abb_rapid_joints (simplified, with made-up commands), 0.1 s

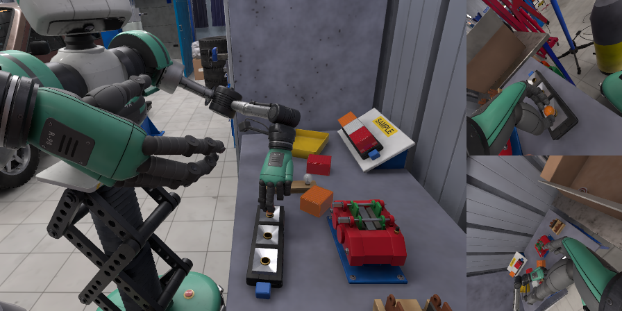R joints 23 62 21 106 105 -82 88, 460 -314 408, 15 98 -14, 78 -20 -60, 96, tips 15 -12 123, 21 106 124, 4 106 125, -13 107 122, -28 104 102. L joints 55 26 -56 86 80 -74 -45, 484 8 63, 0 1 -100, -1 100 1, 21, tips 20 -29 124, 24 -66 125, 5 -64 125, -10 -43 56, -22 -41 51. Torso joints 304. Base. Camera 634 -587 513, -33 83 -45, 94 34 -8
T_ROB_R: MoveAbsJ [23.0,62.3,20.6,105.7,105.3,-82.0,87.5], v10, fine, tool0;
T_ROB_R: g_MoveTo 96.0;
T_ROB_R: Set_thumb [15.0,-12.0,123.1];
T_ROB_R: Set_index [21.1,105.7,124.2];
T_ROB_R: Set_middle [4.0,106.3,125.3];
T_ROB_R: Set_ring [-12.5,106.7,121.6];
T_ROB_R: Set_little [-28.1,104.4,102.2];
T_ROB_L: MoveAbsJ [55.5,26.2,-55.7,85.6,80.1,-73.6,-45.5], v10, fine, tool0;
T_ROB_L: g_MoveTo 21.4;
T_ROB_L: Set_thumb [19.9,-28.7,123.7];
T_ROB_L: Set_index [23.8,-66.5,125.4];
T_ROB_L: Set_middle [5.4,-63.7,124.8];
T_ROB_L: Set_ring [-10.1,-42.6,55.8];
T_ROB_L: Set_little [-21.8,-41.4,50.8];
Set_torso [303.8];
Set_base [0.0,0.0,0.0];

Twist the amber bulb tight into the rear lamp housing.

T_ROB_R: MoveAbsJ [23.0,62.3,20.6,105.8,105.2,-82.0,87.6], v10, fine, tool0;
T_ROB_R: Set_thumb [14.9,-12.0,123.1];
T_ROB_R: Set_index [21.1,105.6,124.3];
T_ROB_R: Set_ring [-12.6,106.7,121.6];
T_ROB_L: MoveAbsJ [57.1,28.6,-53.5,88.8,80.4,-75.3,-40.6], v200, fine, tool0;
T_ROB_L: g_MoveTo 34.0;
T_ROB_L: Set_thumb [17.4,-22.2,123.7];
T_ROB_L: Set_index [23.8,-72.5,125.4];
T_ROB_L: Set_middle [5.9,-71.8,124.8];
T_ROB_L: Set_ring [-10.1,-42.1,59.3];
T_ROB_L: Set_little [-21.8,-40.9,53.3];
Set_base [0.2,-0.1,0.0];
